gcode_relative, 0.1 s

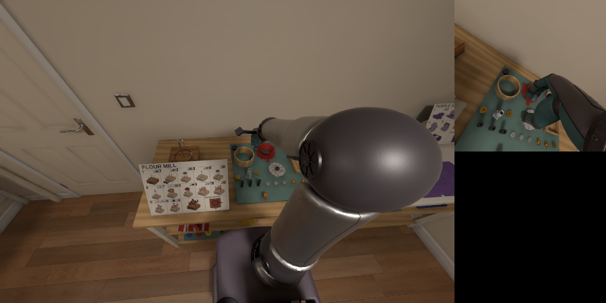R 495 -21 315, 0 0 -100, 99 -12 0, 27, tips 15 26 124, 24 66 125, 6 68 124, -10 40 66, -21 39 59. Base. Camera 19 148 849, 65 -5 -76, -8 -100 0

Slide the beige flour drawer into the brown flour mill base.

G91 G1 X8.9 Y21.8 Z2.3 A0.1 B0.0 C-0.5 S17.7
M100 (thumb) 1.2 9.4 -1.4
M100 (index) -1.2 -3.9 -0.8
M100 (middle) 0.0 -4.1 -0.8
M100 (ring) 0.0 0.0 -1.4
M100 (little) 0.0 0.0 -1.4
